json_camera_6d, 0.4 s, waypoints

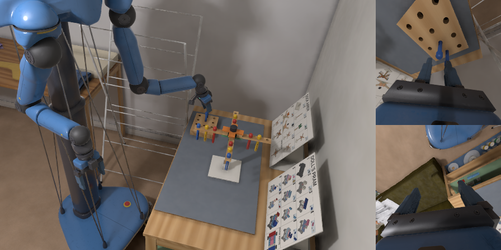R -398 224 1327, 4 83 56, 58 -48 66, 94. L 114 -98 1868, 26 62 74, -52 -56 64, 33. Base. Camera 2004, 7 -78 -63
{"right": {"position": [-0.398, 0.224, 1.327], "rotation": [-0.812, -0.300, 0.500, 0.582, -0.477, 0.659], "gripper": 0.094}, "left": {"position": [0.114, -0.098, 1.868], "rotation": [-0.816, 0.551, -0.174, -0.518, -0.563, 0.644], "gripper": 0.033}, "base": [0.000, 0.000, 0.000]}

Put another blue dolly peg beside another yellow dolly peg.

{"right": {"position": [-0.398, 0.223, 1.327], "rotation": [-0.812, -0.300, 0.500, 0.582, -0.476, 0.659], "gripper": 0.094}, "left": {"position": [0.113, -0.077, 1.884], "rotation": [-0.816, 0.551, -0.174, -0.517, -0.563, 0.644], "gripper": 0.032}, "base": [0.000, 0.000, 0.000]}
